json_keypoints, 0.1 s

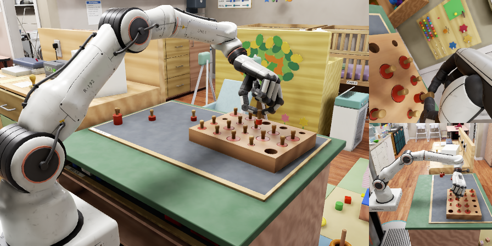R 718 -169 147, -33 -16 -93, 27 -96 6, 2, tips 24 48 154, 26 80 156, 9 64 89, -14 60 80, -31 59 73. Base. Camera -171 -627 494, 70 62 -35, 65 -76 -3
{"arm": {"points": [758.3, -149.9, 258.2, 715.3, -158.1, 146.0, 721.2, -179.1, 147.4], "thumb": [24.0, 48.5, 154.2], "index": [25.9, 79.7, 156.1], "middle": [9.4, 63.6, 88.6], "ring": [-14.0, 60.4, 80.0], "little": [-30.8, 59.1, 72.7]}, "base": [0.0, 0.0, 0.000]}

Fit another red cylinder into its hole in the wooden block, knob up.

{"arm": {"points": [788.5, -166.8, 258.6, 750.6, -182.8, 145.5, 759.3, -200.7, 146.8], "thumb": [25.3, 55.2, 151.4], "index": [27.0, 73.1, 153.0], "middle": [9.4, 63.6, 88.5], "ring": [-14.2, 60.8, 79.8], "little": [-30.2, 59.1, 72.6]}, "base": [-0.1, 0.1, 0.000]}
